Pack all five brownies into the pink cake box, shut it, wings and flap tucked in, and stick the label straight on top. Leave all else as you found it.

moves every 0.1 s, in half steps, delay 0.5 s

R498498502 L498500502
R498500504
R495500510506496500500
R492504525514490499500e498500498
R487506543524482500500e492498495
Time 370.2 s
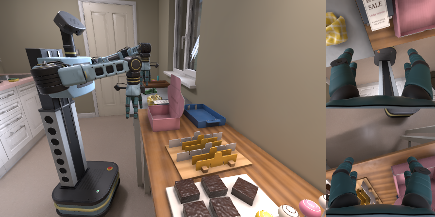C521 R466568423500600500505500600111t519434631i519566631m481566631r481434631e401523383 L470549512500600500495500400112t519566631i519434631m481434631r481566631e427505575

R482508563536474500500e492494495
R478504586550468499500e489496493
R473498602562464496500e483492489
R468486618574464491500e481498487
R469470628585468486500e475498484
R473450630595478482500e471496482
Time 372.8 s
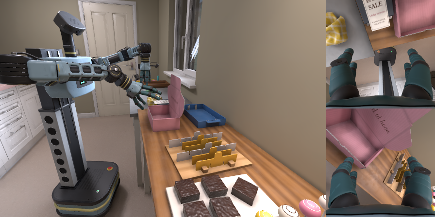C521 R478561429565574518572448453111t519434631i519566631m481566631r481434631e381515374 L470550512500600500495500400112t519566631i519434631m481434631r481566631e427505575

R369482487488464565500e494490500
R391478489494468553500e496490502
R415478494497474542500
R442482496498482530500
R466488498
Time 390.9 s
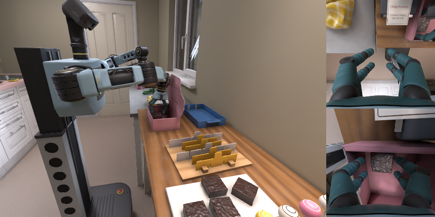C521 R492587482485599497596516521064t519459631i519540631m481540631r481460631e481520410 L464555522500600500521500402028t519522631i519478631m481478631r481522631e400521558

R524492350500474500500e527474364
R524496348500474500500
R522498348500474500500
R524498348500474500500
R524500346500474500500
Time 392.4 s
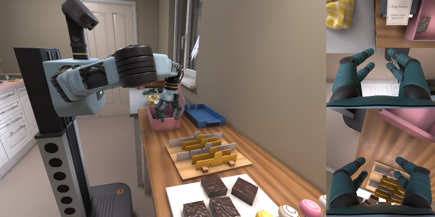C521 R506572407491599494577511563063t519460631i519540631m481540631r481460631e480510341 L464555522500600500521500402028t519522631i519478631m481478631r481522631e400521558

R520504354496448498500
R520504354496448500500
R520504354494448500500
R520504354494448500500
R520504352494448500500
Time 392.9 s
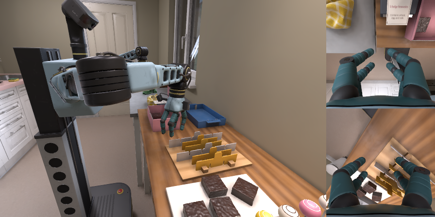C521 R511572379495600492552510585063t519460631i519540631m481540631r481460631e467515323 L464555522500600500521500402028t519522631i519478631m481478631r481522631e400521558

R520504352494448500500
R518504352494448500500
R518506354494448500500
R517516365494450500500
R516532379494456500500
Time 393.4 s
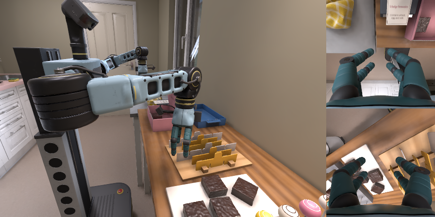C521 R516573350498599489519511598063t519460631i519540631m481540631r481460631e454522313 L464555521500600500521500402028t519522631i519478631m481478631r481522631e400521558

R510554413494470500500
R505568450
R501560478
R497540492
hold
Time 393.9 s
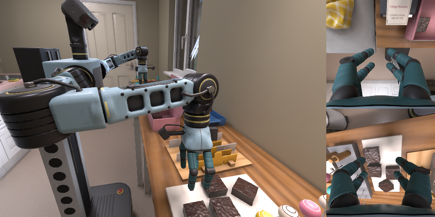C521 R521575323502599487485513598063t519460631i519540631m481540631r481460631e446526310 L464555521500600500521500402028t519522631i519478631m481478631r481522631e400521558

hold
R498502500
hold
hold
hold
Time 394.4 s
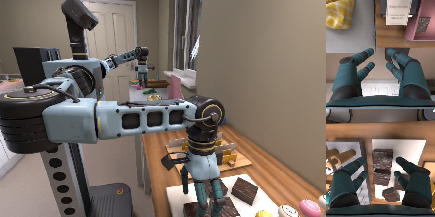C521 R522585316503599485478515596063t519460631i519540631m481540631r481460631e445527309 L464555521500600500521500402028t519522631i519478631m481478631r481522631e400521558

hold
hold
R498498504
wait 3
R496498500
hold
hold
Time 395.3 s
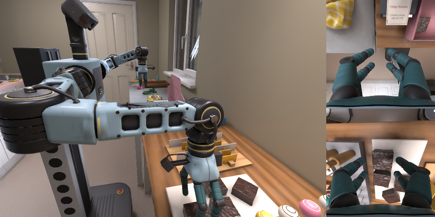C521 R522585316503599485478515596063t519460631i519540631m481540631r481460631e445527309 L464555521500600500521500402028t519522631i519478631m481478631r481522631e400521558

R498518500t500496500i500504500m500504500r500496500
R498540500500502500500
R498556500
R498560498r500498500
R498544500500502498500
hold
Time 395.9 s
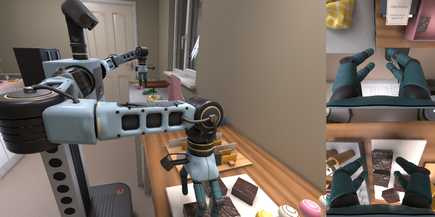C521 R522585317503599485478515596064t519460631i519540631m481540631r481460631e445527309 L464555521500600500521500402028t519522631i519478631m481478631r481522631e400521558

R498508500
hold
hold
Rt500504500i500495500m500495500r500505500
hold
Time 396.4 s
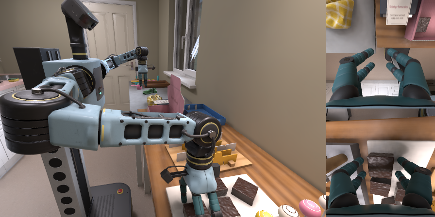C521 R522595316503599485479515597071t519456631i519544631m481543631r481456631e446528310 L464555521500600500521500402028t519522631i519478631m481478631r481522631e400521558

Rt500504500i500495500m500495500r500505500
Rt500505500i500495500m500495500r500505500
Ri500495500m500495500r500505500
Rt500505500i500495500m500495500r500505500
Rt500501500i500498500m500498500r500502500
Rt500504499i500493499m500493499r500507499
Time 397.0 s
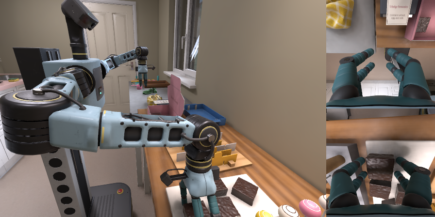C521 R522596316503599485480515597063t519460631i519540631m481539631r481460631e446528310 L464555521500600500521500402028t519522631i519478631m481478631r481522631e400521558

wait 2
R498494500
R498468502m500494500
R498436502
R498406504r500505500
R497390508500502500500
R492396531500510500500
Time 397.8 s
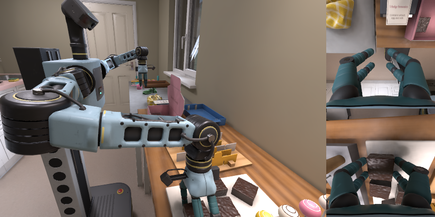C521 R522596316503599485480515597055t519464631i519536631m481536631r481464631e446528310 L464555521500600500521500402028t519522631i519478631m481478631r481522631e400521558

R488410561502520500500
R482440595502532500500
R478466624504540500500
R475486642504546500500
R474494650504550500500
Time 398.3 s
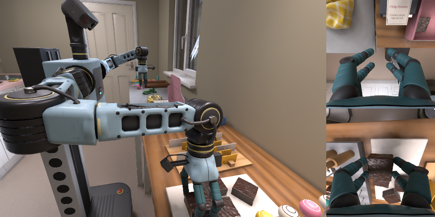C521 R522581317504599485480515597053t519465631i519534631m481534631r481465631e445527309 L464555521500600500521500402028t519522631i519478631m481478631r481522631e400521558

R472498654504552502500e556476528
R472500654504552502500
R472500654504550502500i500497500
R472500654504550500500
R470500654504550500500
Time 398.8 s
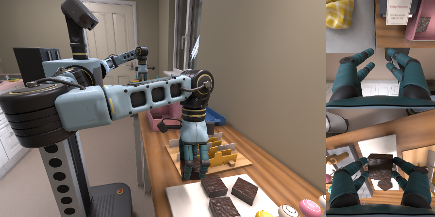C521 R518572338501599486504514599052t519465631i519534631m481534631r481465631e451525312 L464555521500600500521500402028t519522631i519478631m481478631r481522631e400521558

R470502654504552502500e577472567
R470502654504552502500
R470502654502552502500
R468502654502550502500
R468502654502548502500e569482604
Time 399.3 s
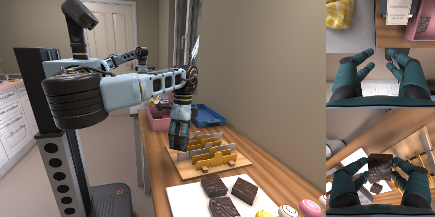C521 R513572368497599488537512592052t519465631i519534631m481534631r481466631e464520320 L464555521500600500521500402028t519522631i519478631m481478631r481522631e400521558

R466504653502546502500e561482608
R464506653502542502500e556488617
R464508653502540502500e548492621
R462508653502540502500e541496628
R462508651500540502500e531498630
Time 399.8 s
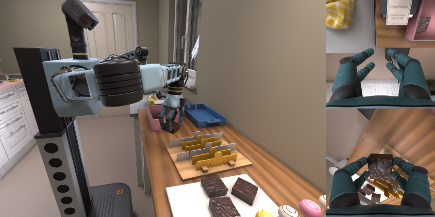C521 R508572399492599491567512574052t519465631i519534631m481534631r481466631e479515337 L464555522500600500521500402028t519522631i519478631m481478631r481522631e400521558

R462510651500540502500e521500635
R462510651500540502500e511506640
R462510649500540502500e501510636
R465508635502536500500e492510623
R469506612502530500500e487508605
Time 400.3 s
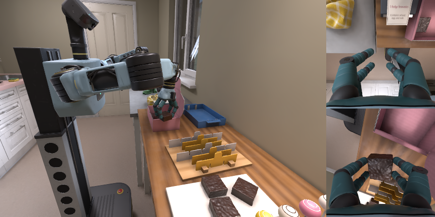C521 R501573429488599493584514552052t519465631i519533631m481533631r481466631e489513362 L464555522500600500521500402028t519522631i519478631m481478631r481522631e400521558

R477504576502520500500
R485502545
R493502520502506500500
hold
hold
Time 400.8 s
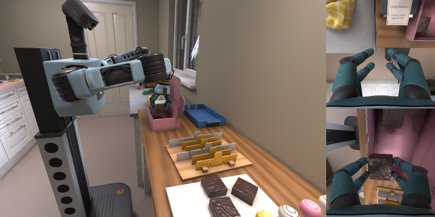C521 R494575458485599495595516528052t519465631i519533631m481533631r481466631e489514387 L464555522500600500521500402028t519522631i519478631m481478631r481522631e400521558

hold
hold
hold
R498498496
R498498494
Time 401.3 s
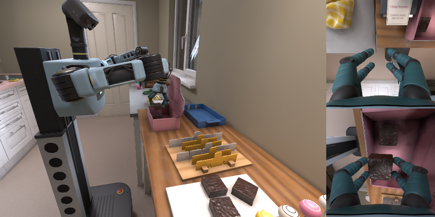C521 R492576466485599496596516521052t519465631i519533631m481533631r481466631e488514393 L464555522500600500521500402028t519522631i519478631m481478631r481522631e400521558

hold
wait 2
R508522497
R514544499
R514568499
R508578499500498500500
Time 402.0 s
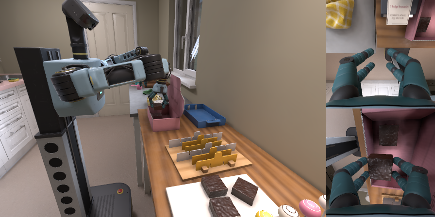C521 R492576466485599497596516521052t519465631i519533631m481533631r481466631e488514392 L464555522500600500521500402028t519522631i519478631m481478631r481522631e400521558

R504582498
R500580498e499534510
R498568498e499528510
R498554498
R498534496
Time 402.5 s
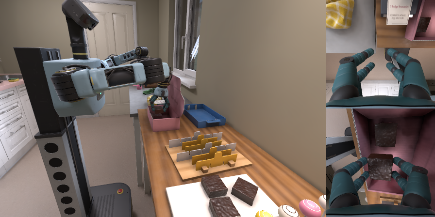C521 R494585466484599496596516521052t519465631i519533631m481533631r481466631e488519393 L464555522500600500521500402028t519522631i519478631m481478631r481522631e400521558

hold
hold
hold
hold
Ri500498500m500497500r500503500
